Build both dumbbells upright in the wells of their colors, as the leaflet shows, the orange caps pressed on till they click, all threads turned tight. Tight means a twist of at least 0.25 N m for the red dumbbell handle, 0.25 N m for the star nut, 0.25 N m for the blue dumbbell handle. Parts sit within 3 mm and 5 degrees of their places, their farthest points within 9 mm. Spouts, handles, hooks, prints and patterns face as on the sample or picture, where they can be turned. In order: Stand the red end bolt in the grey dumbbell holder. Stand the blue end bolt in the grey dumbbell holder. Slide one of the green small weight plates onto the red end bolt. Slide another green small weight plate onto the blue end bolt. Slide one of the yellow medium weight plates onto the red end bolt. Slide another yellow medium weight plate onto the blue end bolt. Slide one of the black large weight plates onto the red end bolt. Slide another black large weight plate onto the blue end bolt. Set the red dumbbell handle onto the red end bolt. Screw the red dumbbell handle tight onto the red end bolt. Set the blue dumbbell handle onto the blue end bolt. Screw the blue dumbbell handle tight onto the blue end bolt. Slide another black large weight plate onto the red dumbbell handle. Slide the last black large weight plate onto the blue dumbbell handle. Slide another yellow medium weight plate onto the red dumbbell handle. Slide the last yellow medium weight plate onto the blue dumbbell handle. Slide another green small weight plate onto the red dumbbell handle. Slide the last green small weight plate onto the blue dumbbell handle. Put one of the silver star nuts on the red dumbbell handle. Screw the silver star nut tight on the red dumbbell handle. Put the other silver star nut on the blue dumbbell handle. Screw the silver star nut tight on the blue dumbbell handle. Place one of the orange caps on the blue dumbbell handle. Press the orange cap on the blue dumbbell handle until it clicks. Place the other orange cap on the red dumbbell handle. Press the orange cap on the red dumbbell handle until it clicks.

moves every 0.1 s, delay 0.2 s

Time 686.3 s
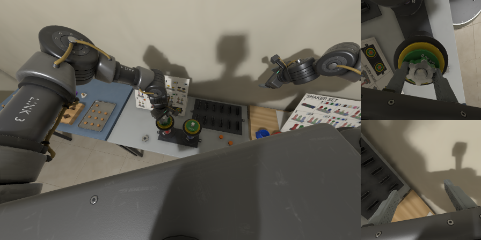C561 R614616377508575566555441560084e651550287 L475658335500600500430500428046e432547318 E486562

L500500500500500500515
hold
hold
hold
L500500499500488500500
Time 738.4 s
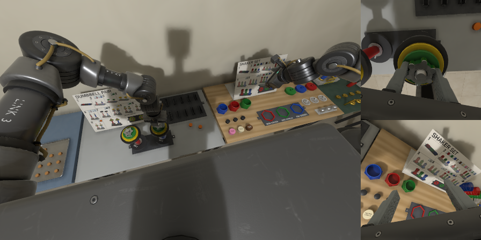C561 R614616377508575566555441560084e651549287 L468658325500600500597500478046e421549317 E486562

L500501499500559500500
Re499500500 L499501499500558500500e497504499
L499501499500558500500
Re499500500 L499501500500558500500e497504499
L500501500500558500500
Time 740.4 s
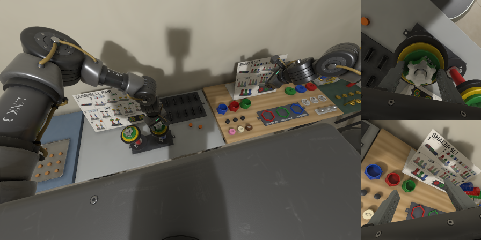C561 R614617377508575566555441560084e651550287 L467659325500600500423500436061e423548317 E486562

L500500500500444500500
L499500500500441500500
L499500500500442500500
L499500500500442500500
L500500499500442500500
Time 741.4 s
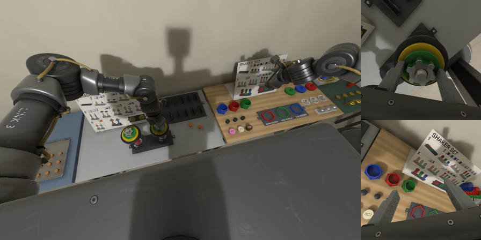C561 R614617377508575566555441560084e650550287 L467659325500600500579500438061e415560315 E486562

L500500500500441500500
L500500500500442500500e500501500
L500500499500443500500
L500500500500442500500e504494502
L500500499499442500500
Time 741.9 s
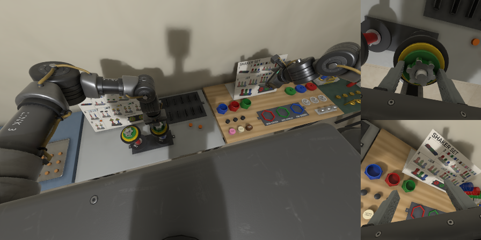C561 R614616377508575566555441560084e651550287 L467659325500600501594499534061e413565314 E486562

L500500500499442500500e502497501
L500500500500442500500e500500500
L499500500500442500500
L500500499500442500500e500500500
L500500499500442500500e502498501
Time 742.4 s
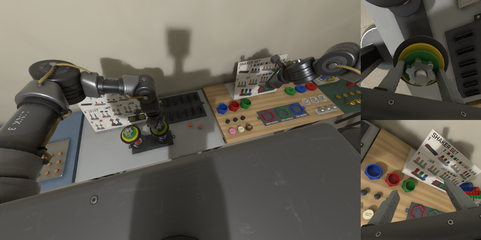C561 R614616377508575566555441560084e651549287 L467659325500600500522499598061e414564314 E486562

L500499500500442500500e502497501
L500500500499442500500e500500500
L499500500499442500500
L500500500500445500500e499504499
L499500500500464500500
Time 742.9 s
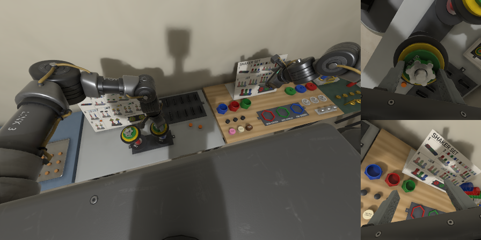C561 R614616377508575566555441560084e650549287 L467659325500600500423500564061e413565314 E486562

L500500500500485500500
hold
L500500500500500500460
L500499500500500500460
L500499500500500500460
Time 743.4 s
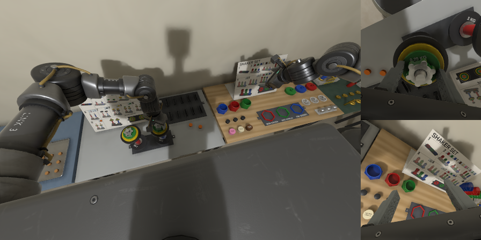C561 R614616377508575566555441560084e650549287 L467659325500600500407500536061e413566314 E486562

L500500500500500500460
L500500500500500500490
L500500500501500500490
L500500500501504500490
L499500500500522500500e502492502
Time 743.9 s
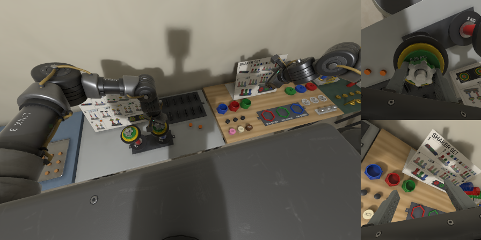C561 R614616377508575566555441560084e651549287 L468659325500600500407500535046e413566314 E486562

L500500500500542500500
L500500500501554500500
L500500500500557500500e505487503
L500500500500557499500
L500500500500557499500
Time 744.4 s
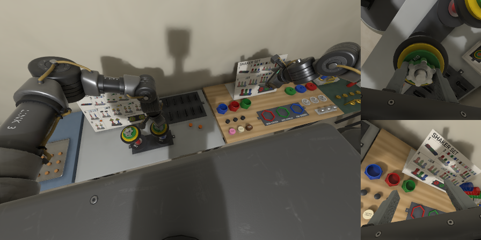C561 R614616377508575566555441560084e650549287 L467659325500600500449500586046e415561315 E486562

L500500500500556500500e507485503
L500500500500557500500
L500500499500557499500
L500500499500557499500
L500500499500557500500e509486502
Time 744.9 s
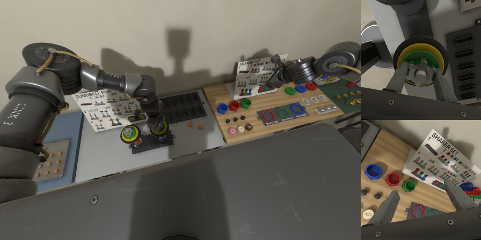C561 R614616377508575566555441560084e650549287 L467658325500600500535500594046e418555316 E486562

L500500499500557500500
L500501499500557500500e504496500
L500501499500557500500
L500501499500557500500e498502499
L499501499500557500500e499503500
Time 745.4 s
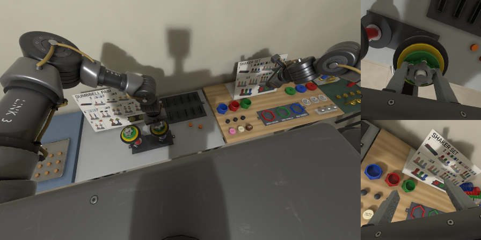C561 R614617377508575566555441559084e650550287 L467660325500600500599500514046e421550317 E486562

L499501499500557500500e496505499
L499501499500557500500
Re500498500 L499501499500557500500e499501500
L499501499500557500500
L499501499500557500500e499504500
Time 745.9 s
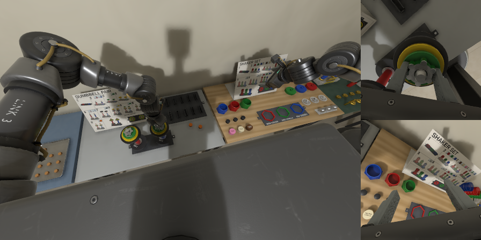C561 R614616377508575566555441560084e650549287 L468659325500600500567500426046e421550317 E486562

L499501499500557500500
L499502500500557500500e497505499
L499502500500553500500
L499502500500535500500
hold
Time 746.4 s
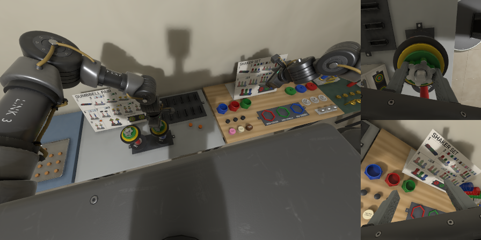C561 R614616377508575566555441560084e650549287 L468658325500600500477500403046e421550317 E486562

hold
L498502500500504500500
hold
L498502500500504500515
hold
hold
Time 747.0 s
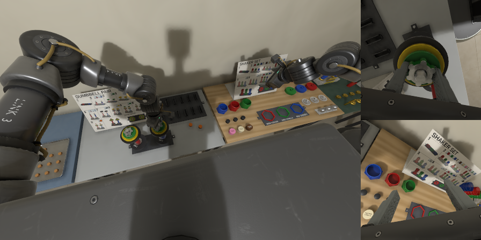C561 R614616377508575566555441560084e650549287 L468658325500600500467500406046e421549317 E486562

hold
hold
hold
R490509497 L499502500500478500500
R479519493 L499502500500455500500
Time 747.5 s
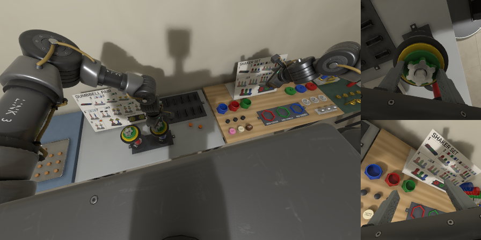C561 R614616377508575566555441560084e650549287 L467658325500600500464500407061e421549317 E486562

R467529489498497500500 L499502500500442500500
R461535487496494500500 L498502501500442500500
R457539485493490500500 L499502500500441500500
R456541483490486501462 L499502500500442500500
R457541483488484500500 L499502500500442500500
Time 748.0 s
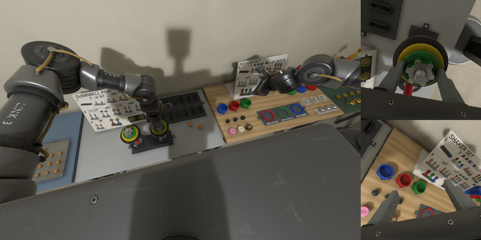C561 R599630372504578563550444566084e647554295 L468658325500600500549500413061e417556316 E486562

R457541483488483499500 L500502500500441500500
R457541484488483498500 L500502500500442500500
R457542484488483498500 L500500500500445500500
R458543485488483498500e472518533 L500489500500463500500
R459543485489483497500e468520533 L498476500500483499500
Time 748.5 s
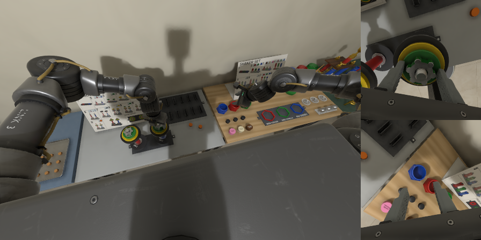C561 R578651364490589544527459587046e637563310 L468658325500600500600500493061e414563315 E486562

R461542486489484496500 L489467500501491497500e479473498
R462544485489484495500 L477467498501487495500e467466494
R463544487489483495500 L466471497502483494500e454470487
R463545488490483494500 L460477497502483493500e446480479
R465546490490483493500 L457481496503482493500
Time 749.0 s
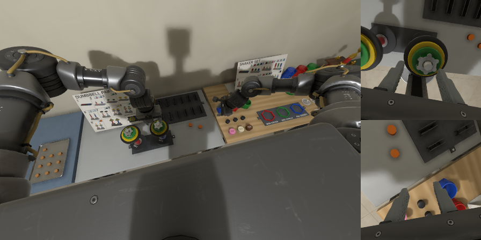C561 R559672357487596525501475597046e623572323 L461646325504600502598495519061e406555313 E486562

R467547491491483492500 L456482497503482494500
R470548492492484492500 L456485497504482494500
R473547492492485493500 L455485498504482494500
R479539494494487494500 L454486497505482494500e449501458
R485531495496490495500 L457488497505483495500
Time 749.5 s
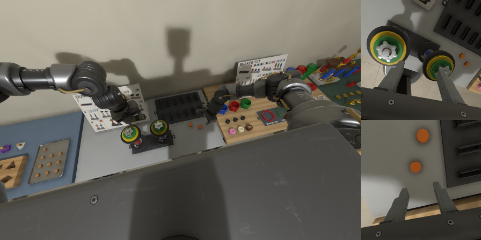C561 R542698352495600504468495595046e591590335 L438637323514598512585482550061e374548296 E486562

R492517498 L471493498503488497500
R497506499
R501501501500500500500 L501499500
hold
hold
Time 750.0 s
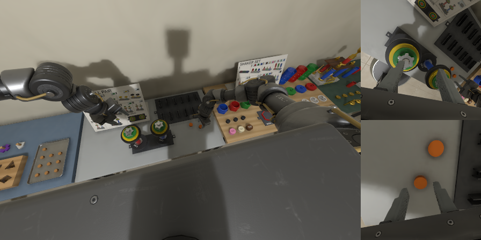C561 R538706351500600500460500591046e581595336 L426633323516597519574475562061e363548285 E486562

hold
L498501499
R499499499 L498501499
R500499499
hold
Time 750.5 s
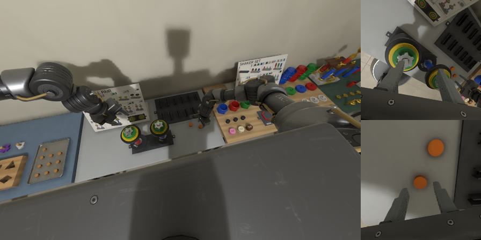C561 R538705351500600500459500591046e581594335 L426633322516597519574475562061e363547285 E486562

hold
hold
hold
R500506499
R500513499
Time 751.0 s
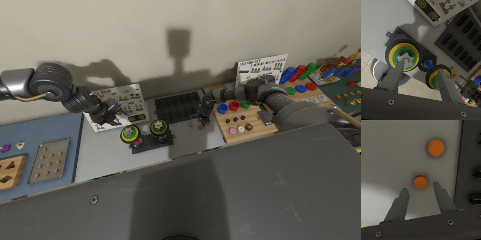C561 R538705351500600500460500591046e581594335 L426633322516597519574475562061e362548284 E486562

R501519499
R501520500
R500518500
R499513500
R500507500
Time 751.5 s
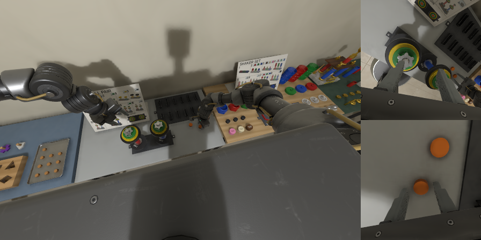C561 R538713350500600500459500591046e578598334 L426633322516597519574475562061e362548284 E486562

hold
hold
R500499500500500500460
R500499500500500500460
R500500500500500500460
R500500500500500500468
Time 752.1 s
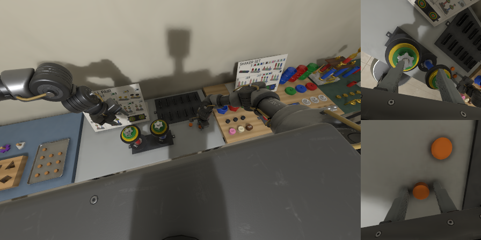C561 R538715350500600500460500591039e576600333 L426633322516597519574475562061e362548284 E486562

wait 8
R501501500
hold
hold
R501489500 L488496499501494499500
R500476500 L475492499502489497500
R496462500500499500500 L465489498503484495500
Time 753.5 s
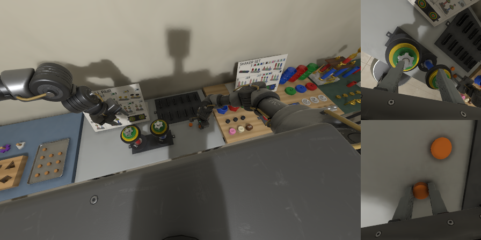C561 R538715351500600500460500591027e576600333 L426633322516597519574475562061e362548284 E486562

R490456497500497500500 L462488496503482495500
R479454495500491499500 L460488496504481495500
R469459493499485499500 L462488497504481495500
R462461492499481499500 L461489498504481495500
R461462490499481500500 L461489497505481496500e484496459
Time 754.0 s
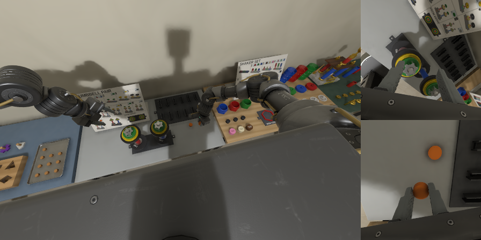C561 R534698350500600500455499589027e581590338 L410628321517595528554467578061e351547267 E486562

R461463489500481500500 L461490496505481497500
R461463489500481500500 L461491495505481497500
R462463489500481500500 L461493495505481497500
R461462489500481500500 L460495496506480497500
R461462488500481500500e460466509 L458497497506480497500
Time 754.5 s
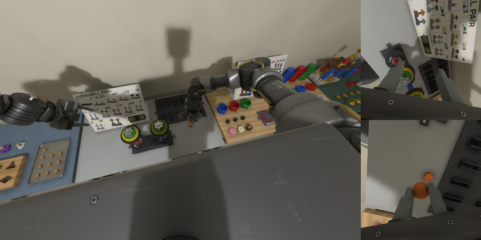C561 R515679345500600500428500570027e568580344 L390623319512591540523458588061e343547246 E486562

R461462487500481499500e459464507 L458499498506481498500
R461462487499481499500e457461504 L457500498506481499500
R461464485499481500500e456463500 L458500498507481499500
R460466485500481500500e459464497 L457499499507481499500
R459469482500480500500e459473493 L457499499507481499500
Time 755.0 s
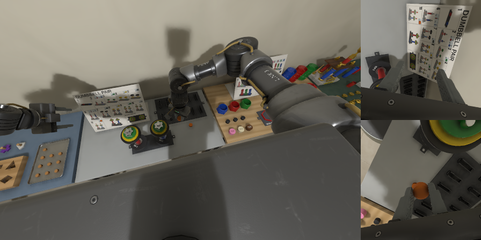C561 R496660338501600500409500542027e549565348 L370622318500586551492449585061e341549229 E486562

R458478480500481500500e454474489 L458499499506481500500
R458488479500483500500e454480485 L458498499506481501500e500500488
R465501482500486500500e462494485 L457498499506481501500
R474508487499490500500e472505488 L456498499507481501500
R487510493 L457499499506481502500
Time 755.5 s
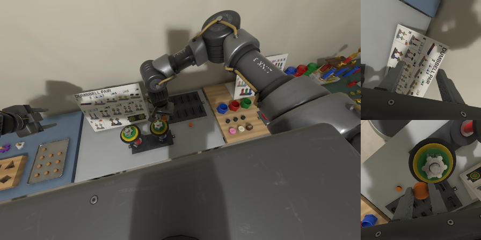C561 R473647328501600501400501508027e523549342 L346621317481579558462439570061e341549219 E486562

R495504498500498501500 L458497500506481502500
L461497499506482502500
R501500500 L466498499505485502500
L478498499503491502500
L491499499501496501500
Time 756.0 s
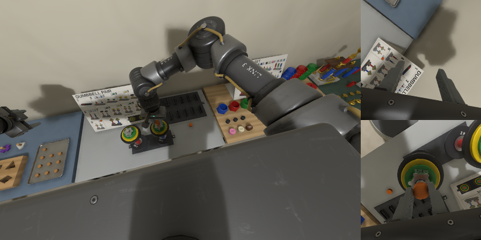C561 R467650325500600500400500501027e519551340 L325620317460572557445432548061e340550217 E486562

hold
hold
hold
hold
hold
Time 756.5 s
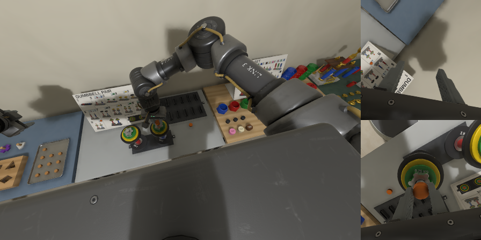C561 R468650325500600500400500501027e519551340 L321620316456571556443430544061e340551218 E486562

L502499501
hold
L502499501
hold
hold
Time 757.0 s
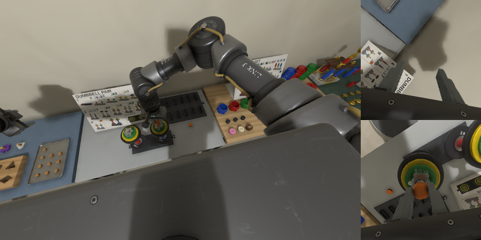C561 R468650325500600500400500501027e519551340 L321620317456571556443430544061e340551218 E486562

hold
R500501499
R500502498
R501505498
R501507499
R501509500
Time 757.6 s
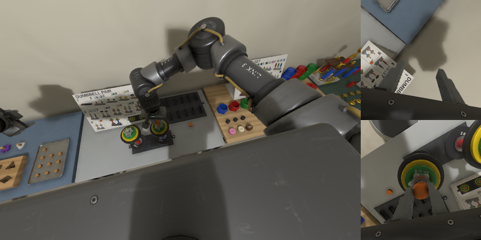C561 R468650325500600500400500501027e519552340 L321620317456571556443430544061e340551218 E486562

R500508500
R500505500
hold
hold
hold
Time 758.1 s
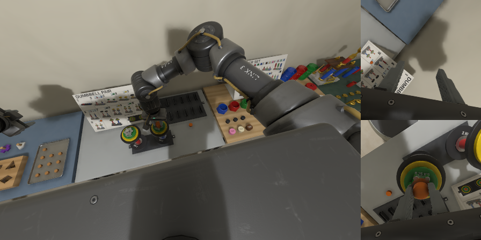C561 R468653325500600500400500501027e519554340 L321620317456571556443430544061e340551218 E486562

R501503500500500500514
R501502500
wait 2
R500498500
R500490499
R500482500
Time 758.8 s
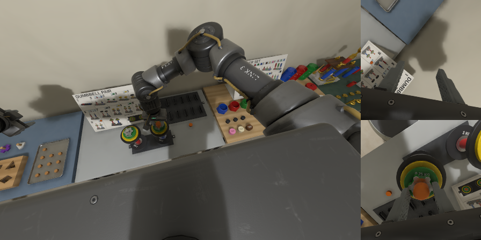C561 R468653325500600500400500501041e519554339 L321620317456571556443430544061e340551218 E486562

R500485500
hold
hold
R500500500500500500460
R501500500500500500460
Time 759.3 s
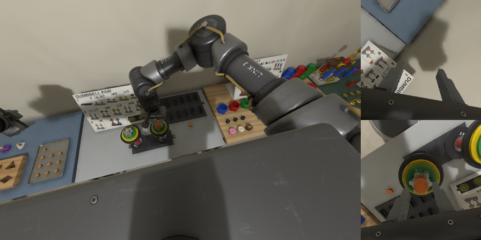C561 R468648325500600500400500501041e519551340 L321620317456571556443430544061e340551218 E486562

R501500500500500500460
R501500500500500500471
R500500500
hold
hold
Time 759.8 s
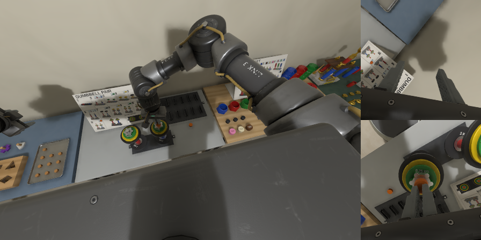C561 R468648325500600500400500501000e519551340 L321620317456571556443430544061e340551218 E486562

R500504500
R500507500
R501510500
R501509500
R501513500
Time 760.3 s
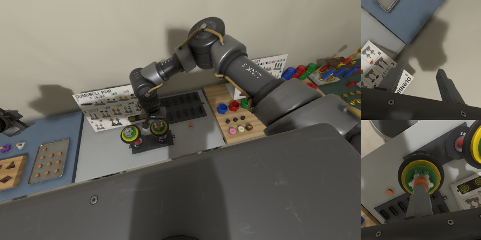C561 R468650325500600500400500501000e519552340 L321620317456571556443430544061e340551218 E486562

R501516500
R501516501499500499500
hold
hold
hold
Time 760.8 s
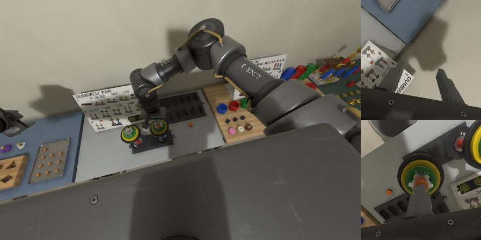C561 R467651326500600501400500501000e518552341 L321620317456570556443430543061e340551219 E486562

R501509501
R501503501
R501498501
R501494500500500500540
R501493500
hold
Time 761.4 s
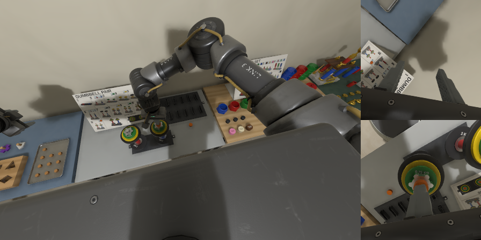C561 R468650325501600500400501501000e519552340 L321620317456571556443430544061e341551218 E486562

hold
R500500500
L500501501
hold
hold
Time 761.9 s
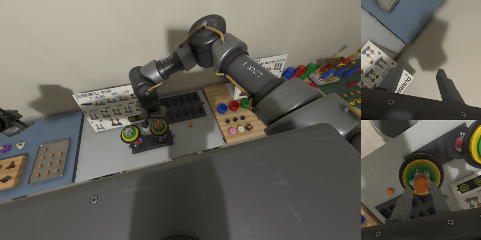C561 R468648325500600500400500501040e519550340 L321620317456571556443430544061e340551218 E486562

R501501499
R500509500
R500517500500500500497
R500514500
hold
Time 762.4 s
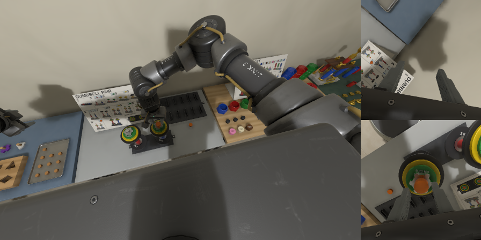C561 R468651325500600500400500501040e518553340 L321620317456571556443430544061e340551218 E486562

hold
R501500499500500500497
hold
R501501500500500500497
hold
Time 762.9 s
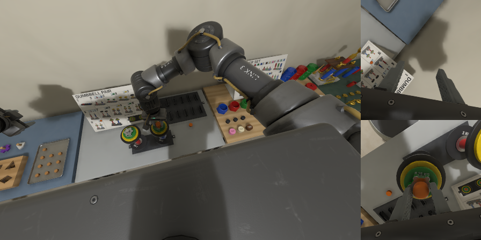C561 R468653325500600500400500501034e518554339 L321620317456571556443430544061e340551218 E486562

R500500500500500500497
hold
R501499500500500500497
hold
hold
